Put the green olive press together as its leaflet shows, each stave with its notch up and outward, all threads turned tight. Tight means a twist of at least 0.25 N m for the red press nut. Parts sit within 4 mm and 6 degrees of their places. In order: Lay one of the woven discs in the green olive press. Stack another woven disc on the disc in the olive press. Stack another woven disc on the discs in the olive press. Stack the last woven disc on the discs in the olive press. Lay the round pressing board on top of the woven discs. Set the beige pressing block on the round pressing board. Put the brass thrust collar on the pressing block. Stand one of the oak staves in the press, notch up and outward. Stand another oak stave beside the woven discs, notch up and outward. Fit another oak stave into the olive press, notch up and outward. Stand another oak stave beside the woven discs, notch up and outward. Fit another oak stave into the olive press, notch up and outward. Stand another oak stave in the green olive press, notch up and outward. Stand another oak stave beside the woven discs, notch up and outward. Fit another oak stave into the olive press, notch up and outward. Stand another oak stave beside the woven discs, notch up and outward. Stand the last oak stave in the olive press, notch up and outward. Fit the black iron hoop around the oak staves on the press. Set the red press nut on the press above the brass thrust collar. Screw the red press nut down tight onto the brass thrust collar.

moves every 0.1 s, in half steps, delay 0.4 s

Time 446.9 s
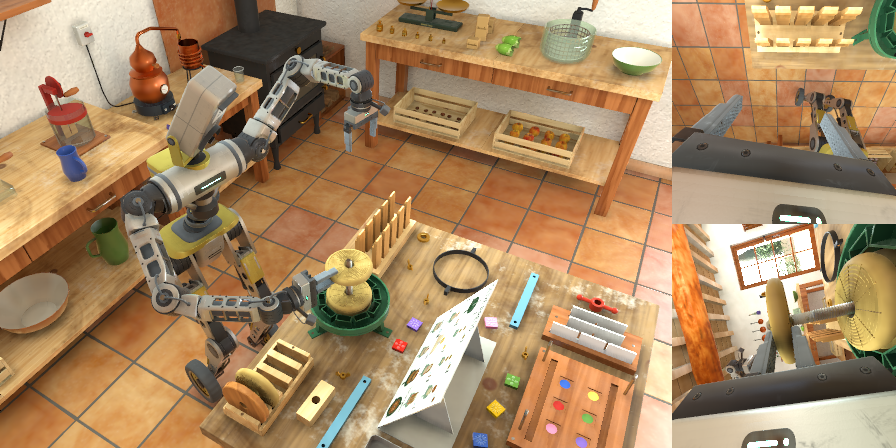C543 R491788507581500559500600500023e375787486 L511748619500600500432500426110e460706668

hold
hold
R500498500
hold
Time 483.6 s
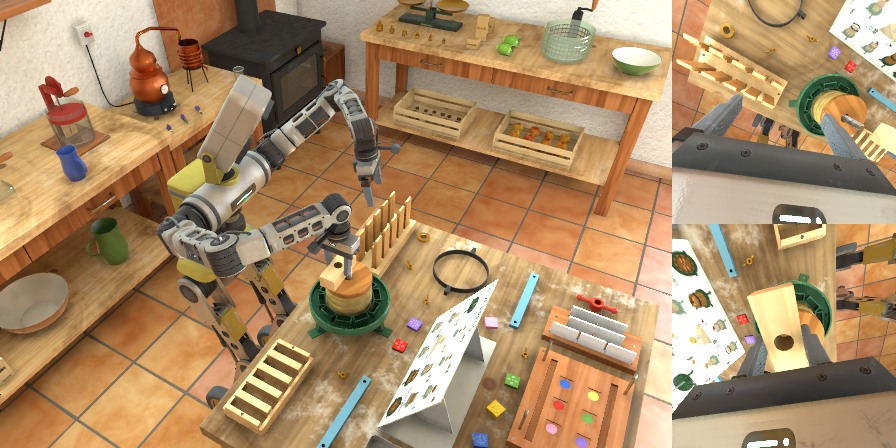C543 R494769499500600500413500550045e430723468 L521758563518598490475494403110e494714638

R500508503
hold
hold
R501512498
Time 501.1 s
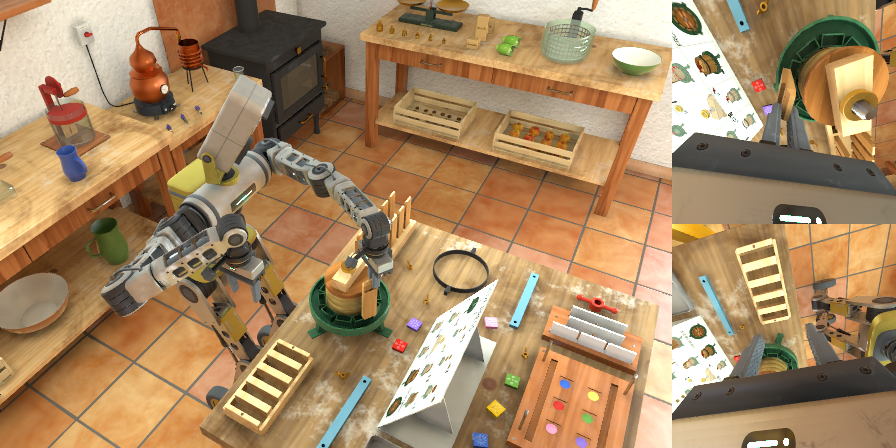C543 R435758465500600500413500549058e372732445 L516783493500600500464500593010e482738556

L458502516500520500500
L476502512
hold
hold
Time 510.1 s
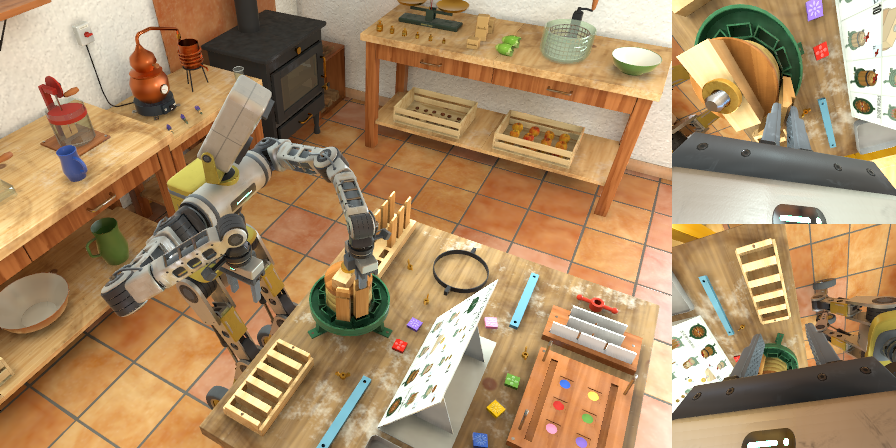C543 R435758465500600500413500550058e372732445 L508784495500600500541500409010e488730565

L500530500
L500526500
L500516500
hold
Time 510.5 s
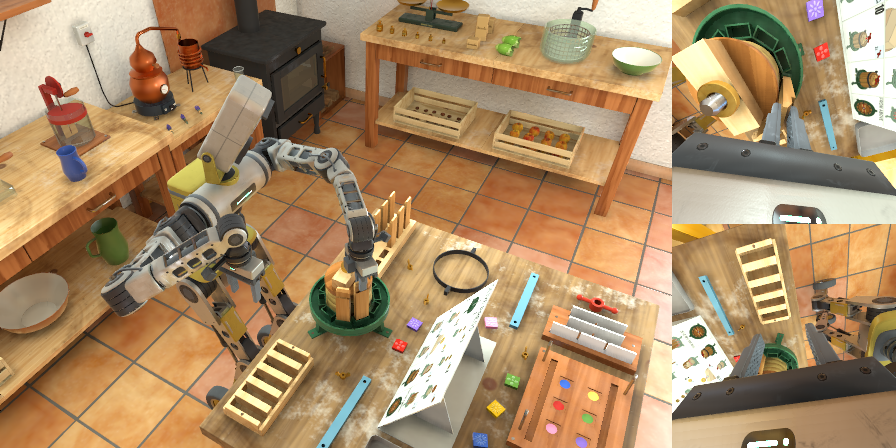C543 R435758465500600500413500550058e372732445 L508787495501600500541500409010e489732565

hold
L500500500500502500510
L501500498500502500507
hold
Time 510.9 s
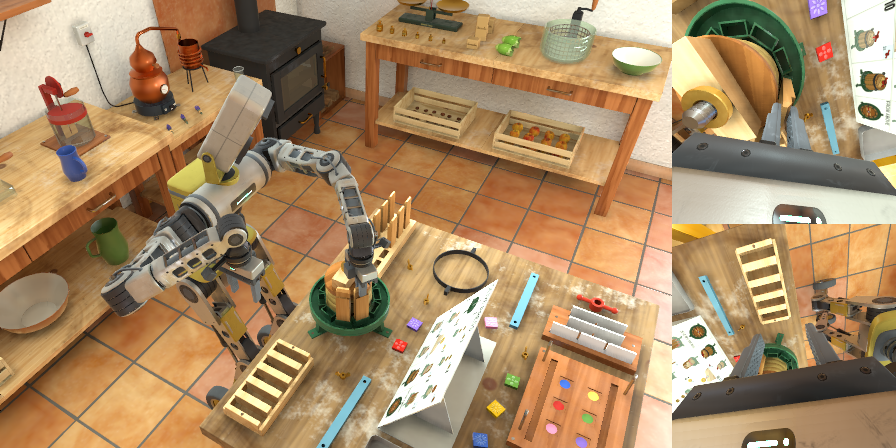C543 R435758465500600500413500550058e372732445 L508792495501600500541500409010e490734565

hold
hold
hold
hold
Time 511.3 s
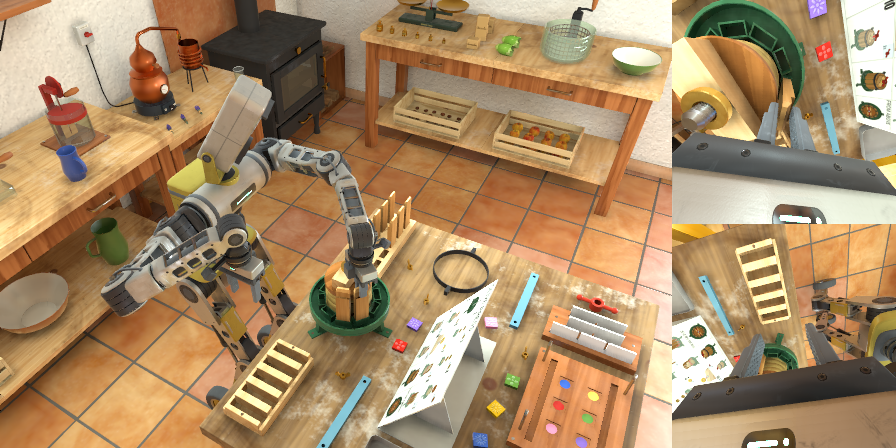C543 R435758465500600500413500550058e372732445 L508792495501600500540500409017e490734565

L500472500
L502444504500498500500
L507444520500494500500e501464518
L513464545500492500511
L524484577500486500500
L532494600500482500500
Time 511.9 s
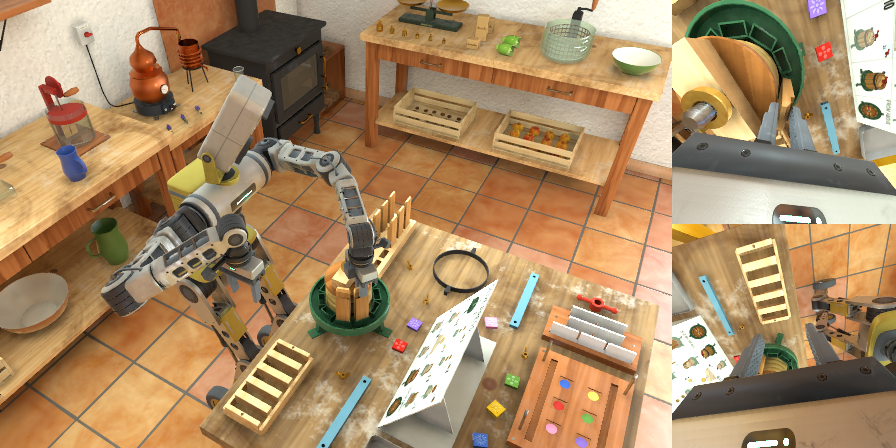C543 R435758465500600500413500550058e372732445 L508790495500600500540500408017e489733565

L535500612502478501500e542474610
L534502614502478501500e530476612
L534508617500478500500e523484611
L534516617500478500500e517494609
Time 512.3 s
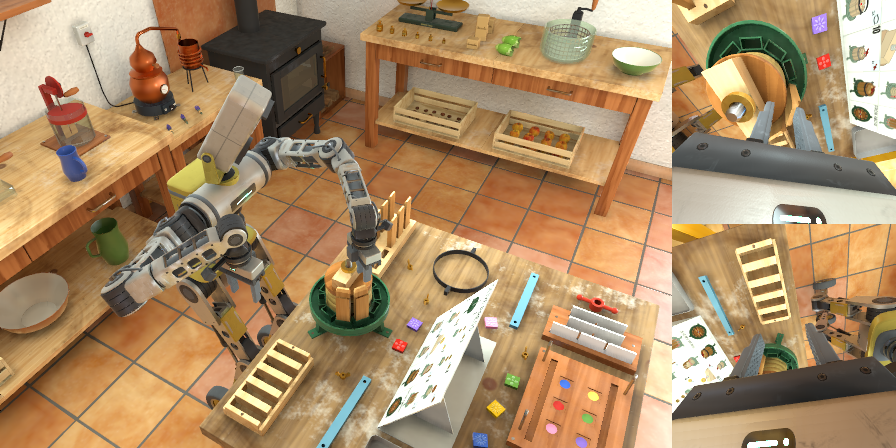C543 R435758465500600500413500550058e372732445 L511782504501600500546500411028e494726574

L535524615502478501500e513506605
L534528614502478501500e507510599
L533534611502478501500e500514596
L533534611500478500500e494518594
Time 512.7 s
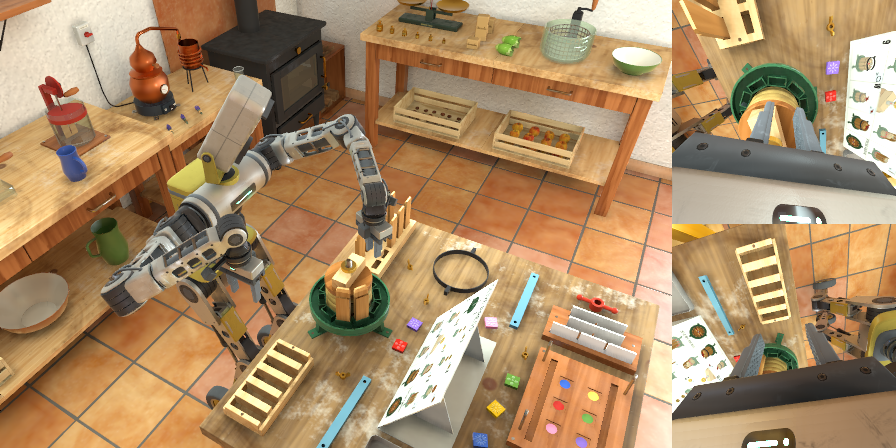C543 R435758465500600500413500550058e372732445 L519782528501600500560499420028e502721598

L533536611500478500500e491524591
L532536610499478502500e489536590
L531534607502480501500e487546583
L530532599502482501500e483538568
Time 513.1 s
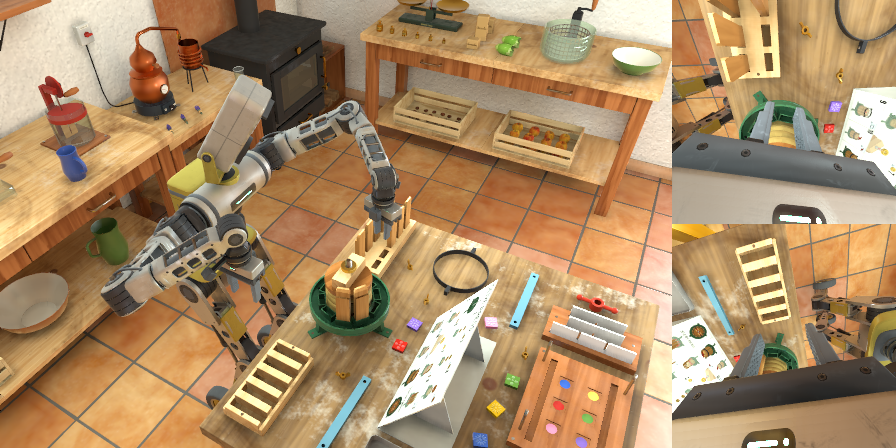C543 R435758465500600500413500550058e372732445 L527788552500600500572500431028e504723620

L523524578500484500500
L516516555500488500500
L508508529
hold
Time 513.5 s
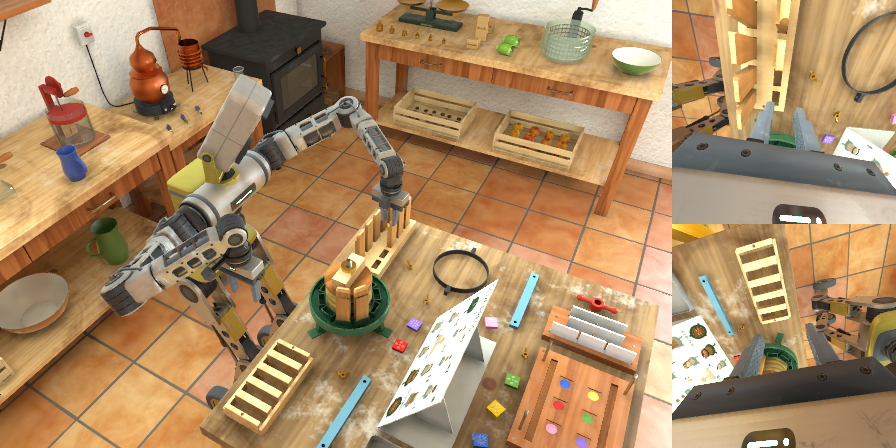C543 R435758465500600500413500550058e372732445 L534796576500600499582500443028e501730639

hold
hold
hold
L500520500
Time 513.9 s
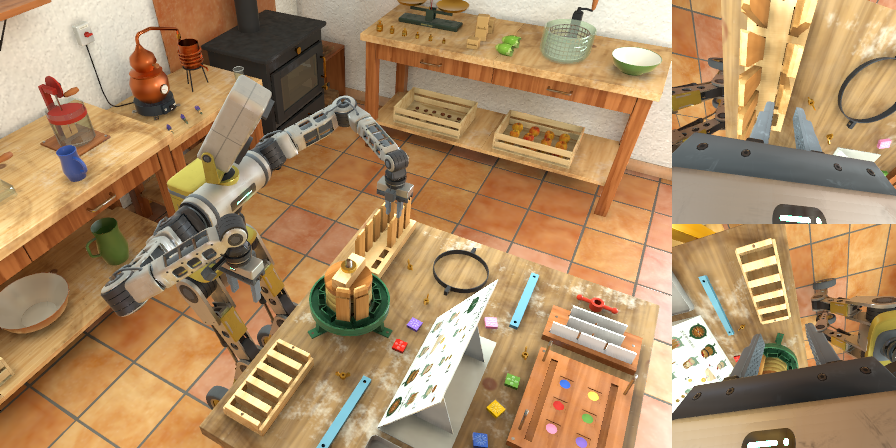C543 R435758465500600500413500550058e372732445 L538800588500600499587500450028e499734648

L500538500e507526500
L500544500
L500538500
L500522500
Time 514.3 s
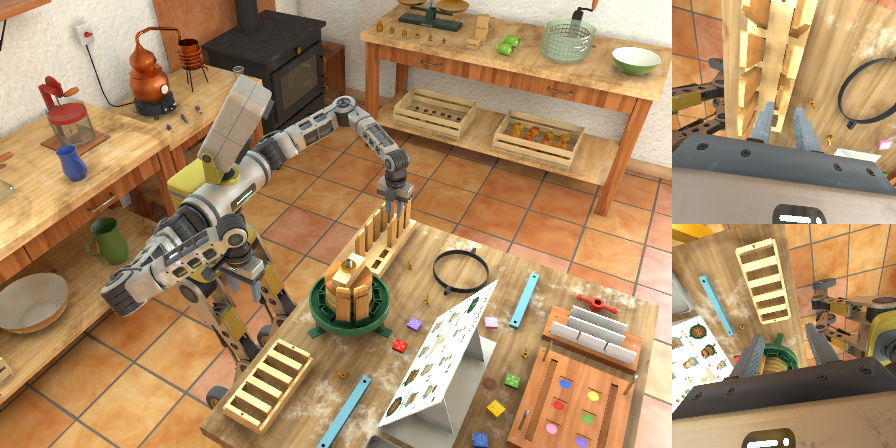C543 R435758465500600500413500550058e372732445 L538800588500600500587500450028e499734648

hold
hold
L500500500500500500472
hold
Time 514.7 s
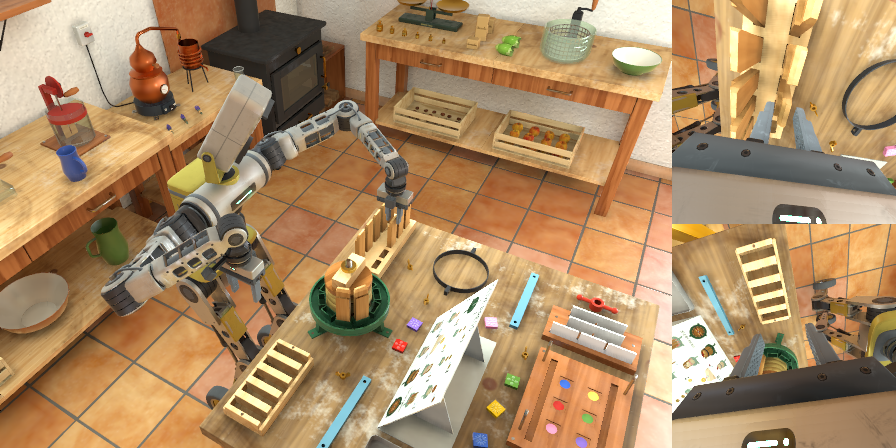C543 R435758465500600500413500549058e372732445 L538808588500600500587500450028e500739648

hold
hold
hold
hold
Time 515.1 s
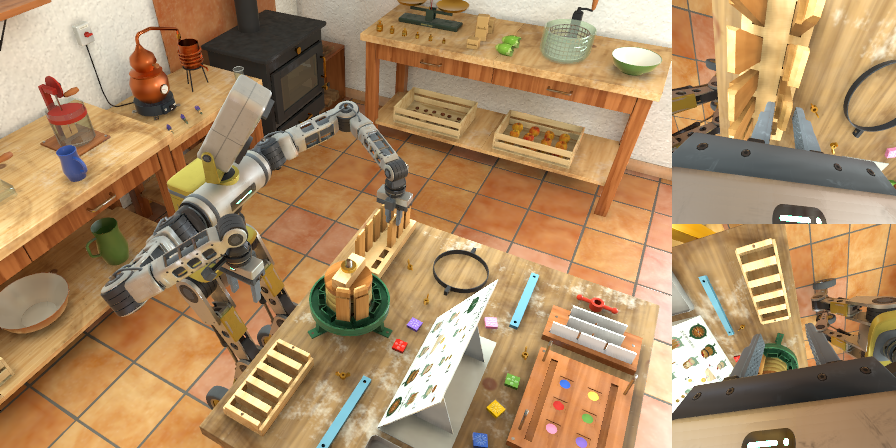C543 R435758465500600500413500550058e372732445 L538809588500600500587500450012e500739648

L500466500
L500434497500504500500
L499430482500518500500
L495446464500536500500
L495462438500560500500
L492470418501582498500e523478437
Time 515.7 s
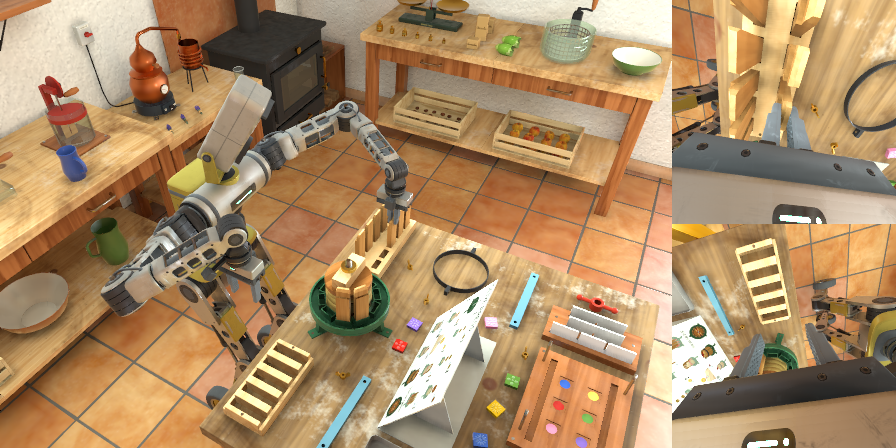C543 R435758465500600500413500550058e372732445 L538807588500600500587500450010e500739648

L491474403501600498500e525476421
L490470394500608500500e523482414
L490470391499610502500e519488409
L489472393500610500500e513490407
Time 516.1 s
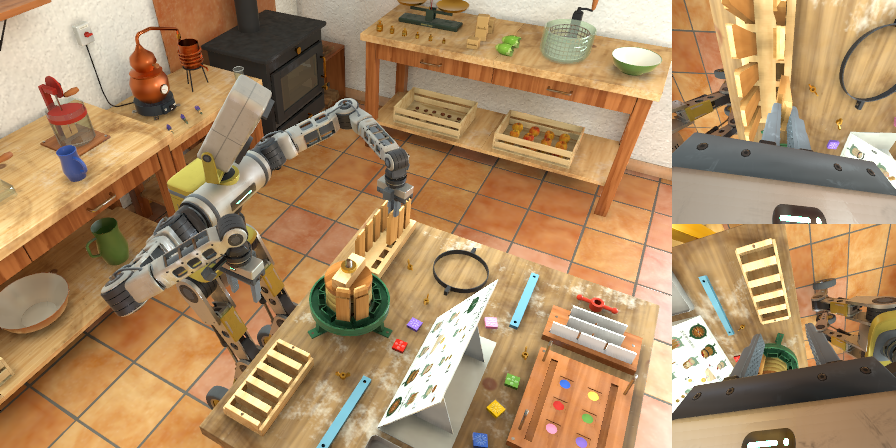C543 R435758465500600500413500550058e372732445 L537794581500600500571500429010e501734643

L490474391498610499500e509494403
L488478390498612499500
L488484390498612499500
L490492389500612500500
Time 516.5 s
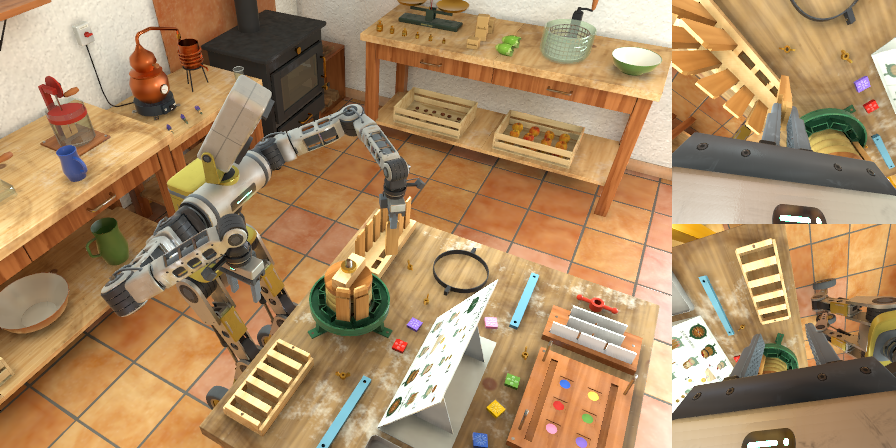C543 R435758465500600500413500550058e372732445 L535788559500600500502500400010e506730625

L490496389500612500500e478512385
L490498389498610499500e466512380
L486496396500604497500
L482498405500598497500
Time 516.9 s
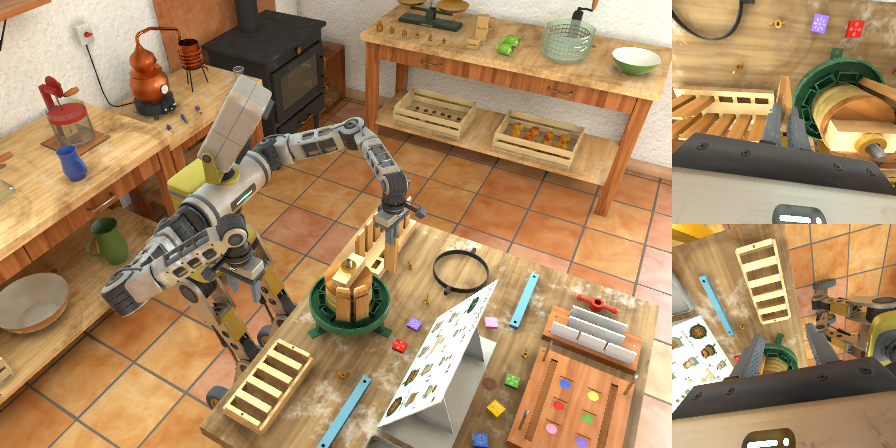C543 R435758465500600500413500550058e372732445 L532784536500600500428500430010e506731603

L472500428498582499500
L462502454498562499500
L459502484498536499500
L458504506500516500500
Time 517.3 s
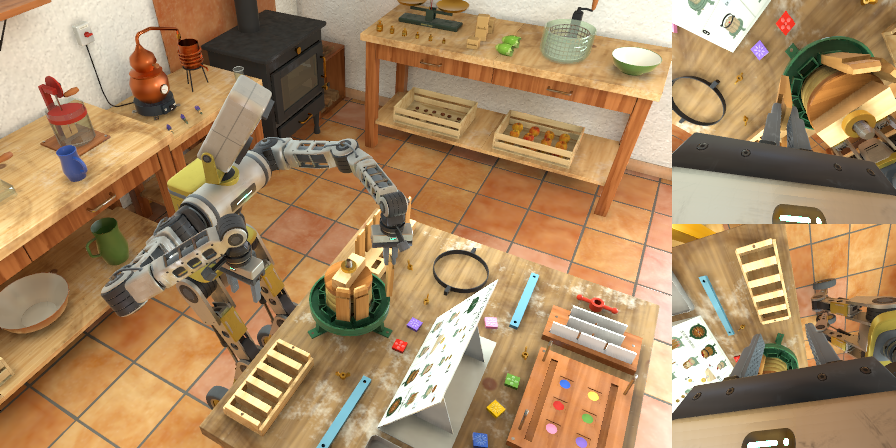C543 R435758465500600500413500550058e372732445 L529783513499600500400499503010e499735578

L470502513e518486532
L488500506500502500500
L499500502
hold
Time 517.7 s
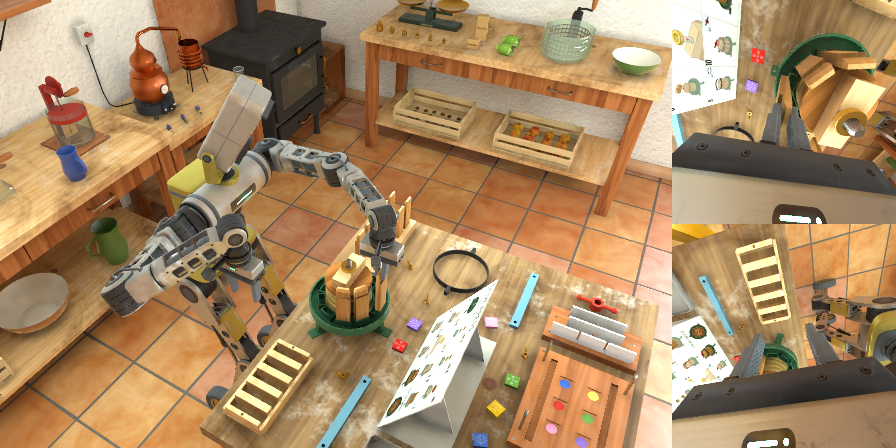C543 R435758465500600500413500550058e372732445 L521783502500600500412500548010e493737568

hold
L500506500
L499514502
L500524503
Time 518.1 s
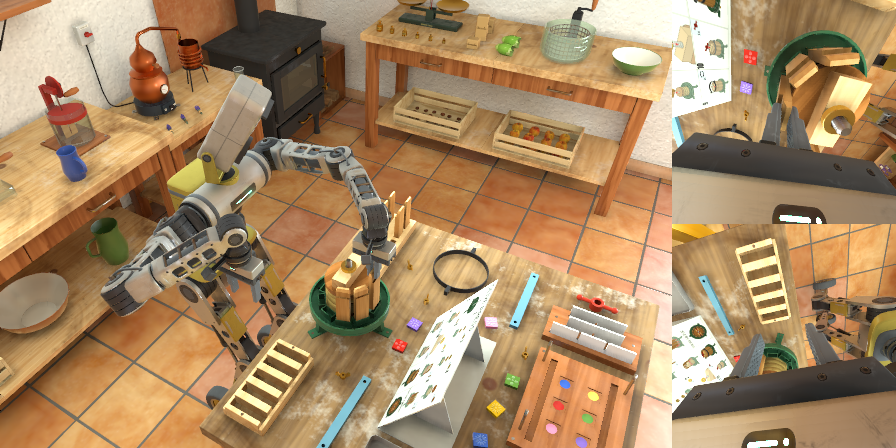C543 R435758465500600500413500550058e372732445 L517784503500600500413500550010e496735572

L502528501
L500530500
L500528500
L500516500
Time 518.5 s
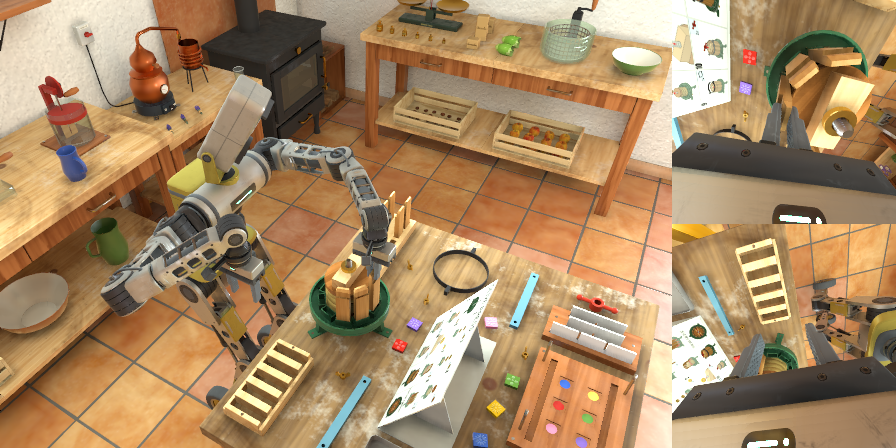C543 R435758465500600500413500550058e372732445 L517785504500600500413500550010e496735573

hold
hold
L503500500500500500510
L503500500500500500507
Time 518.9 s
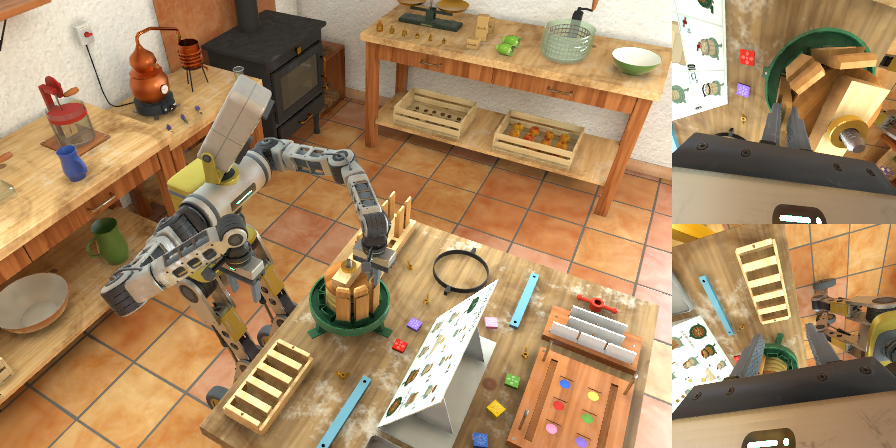C543 R435758465500600500413500550058e372732445 L517791504500600500413500550010e497739573

L501500498
hold
L500500500
hold
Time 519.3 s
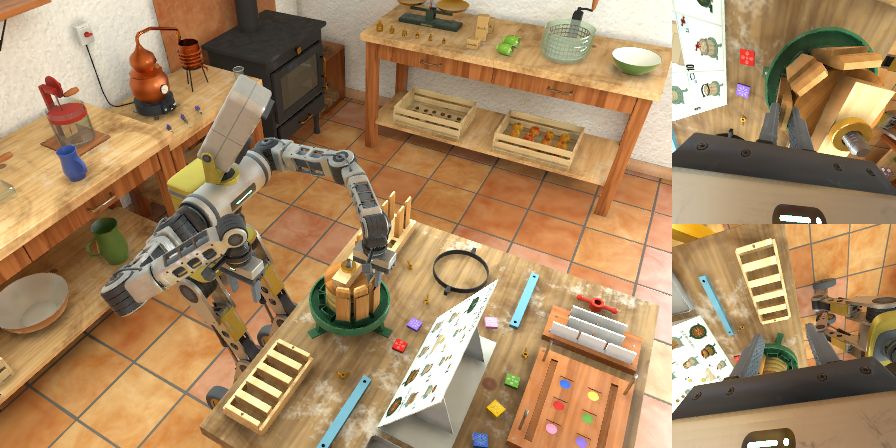C543 R435758465500600500413500550058e372732445 L518792504500600500413500550019e497739573

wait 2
L500470500
L500444503500496500511
L503446515500484500500
L507472533500470500500e512474534
L516496558500448500500
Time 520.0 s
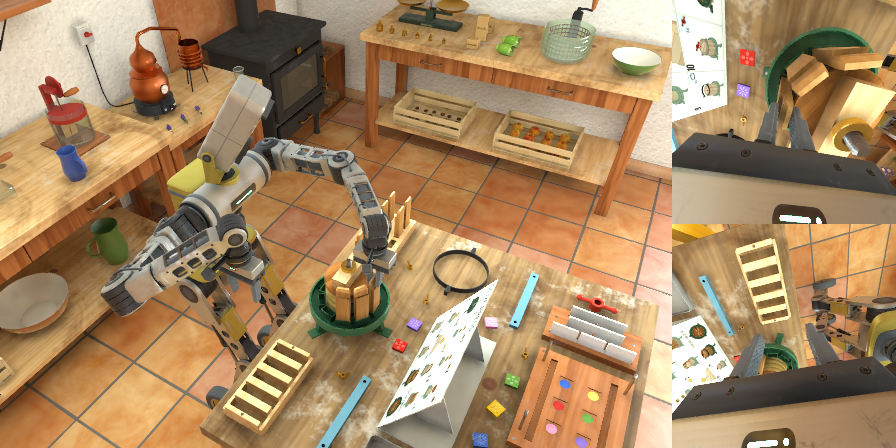C543 R435758465500600500413500550058e372732445 L518792504500600500413500550017e497739573

L522510577500428500500
L527516596500412500500
L529520607500402500500e529492610
L531522614499396502500e520488609
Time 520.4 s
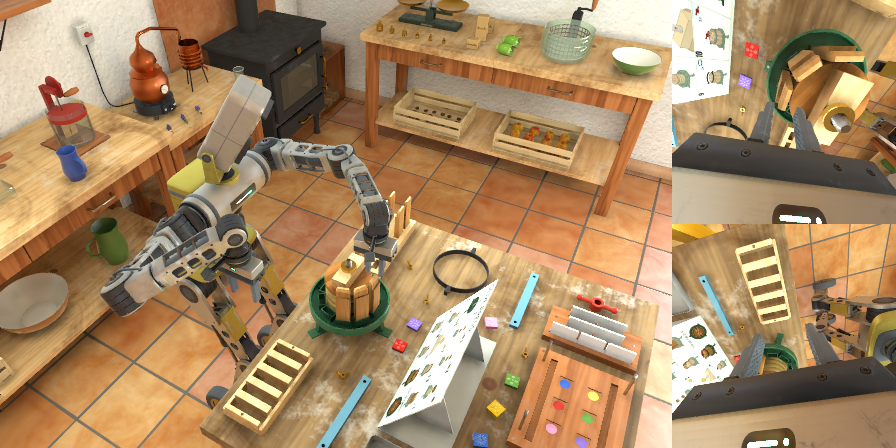C543 R435758465500600500413500550058e372732445 L519783507500600500408500540028e498734576

L531520614499394502500
L530522616500392503500
L528522615502392501500
L529522613502394501500e490504596
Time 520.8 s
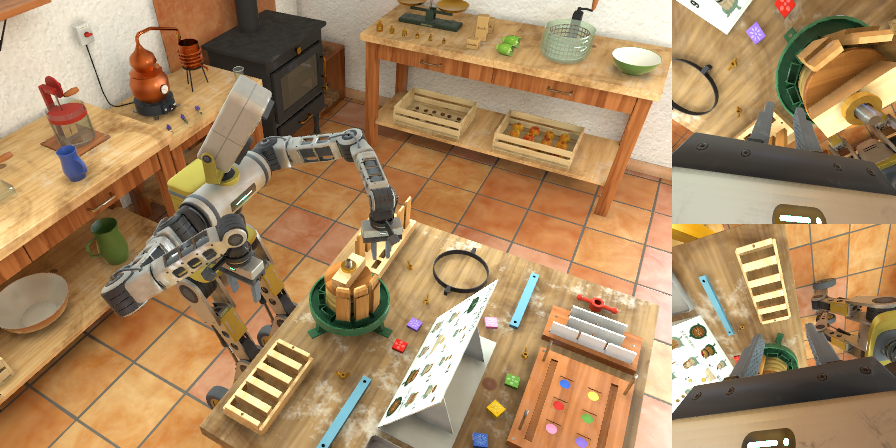C543 R435758465500600500413500550058e372732445 L524786526501600500402501480028e505732596

L531520614500394500500e483502591
L531520614500394500500
L529522613500394500500
L530522612502394501500
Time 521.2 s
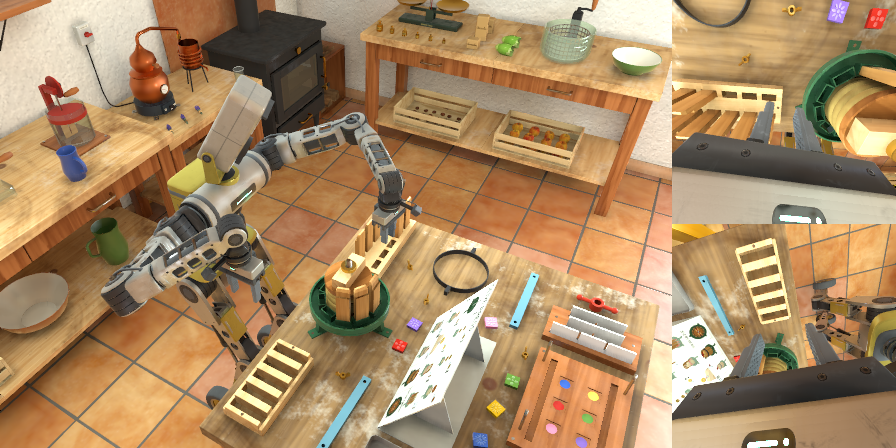C543 R435758465500600500413500550058e372732445 L531791551500600500445500416028e507732619

L529520607502398501500e473514565
L527518596500410500500e472510557
L522514580500426500500
L515510559500446500500
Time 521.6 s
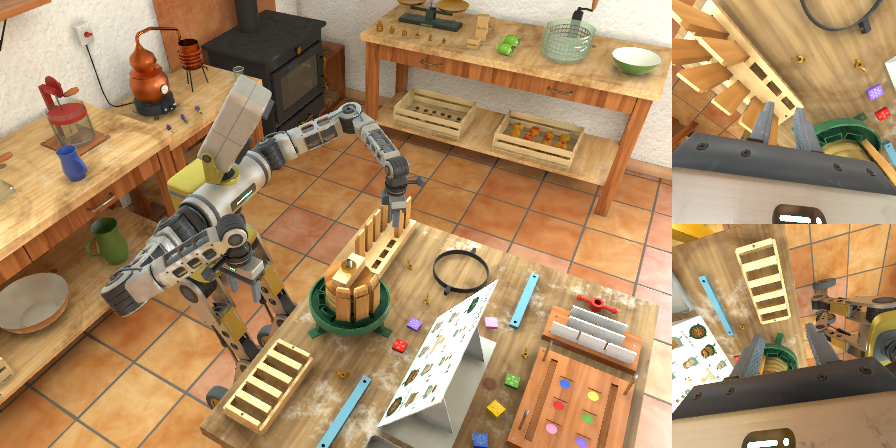C543 R435758465500600500413500550058e372732445 L538795575501600500520500402028e503734638

L510508540500462500500
L504504521500480500500
hold
hold
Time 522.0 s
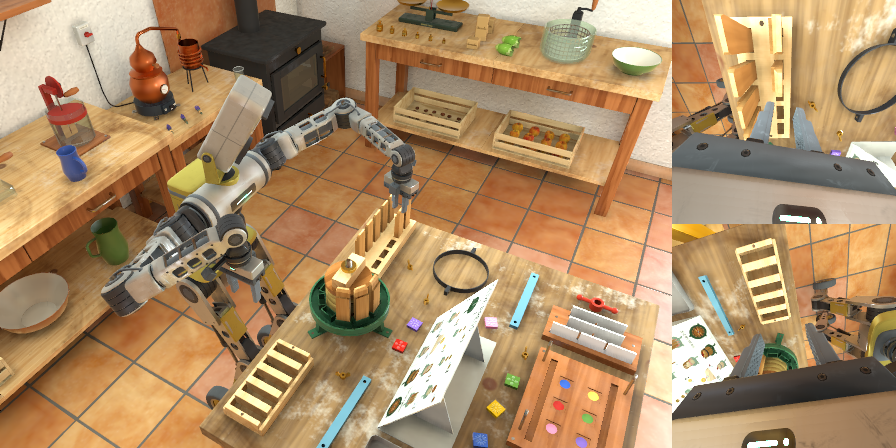C543 R435758465500600500413500550058e372733445 L544799595500600500577500436028e498738651

hold
L500500500
L500504500
L500520500
